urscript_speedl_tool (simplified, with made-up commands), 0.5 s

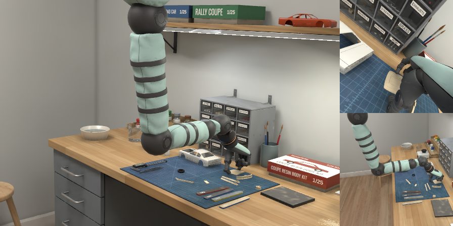R 273 572 1715, 0 100 0, 75 0 66, 37, tips 15 11 115, 24 82 115, 5 44 74, -11 40 66, -27 37 60. Base. Camera 581, 1 20 98, 100 -3 0

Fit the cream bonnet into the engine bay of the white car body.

speedl(in_tool([-0.001, -0.009, 0.000, 0.00, 0.00, 0.00]), a=5)
rq_move(157)
set_thumb([0.000, 0.000, 0.000])
set_index([0.000, 0.000, 0.000])
set_middle([0.000, 0.000, 0.000])
set_ring([0.000, 0.000, 0.000])
set_little([0.000, 0.000, 0.000])
set_base([0.000, 0.000, 0.000])
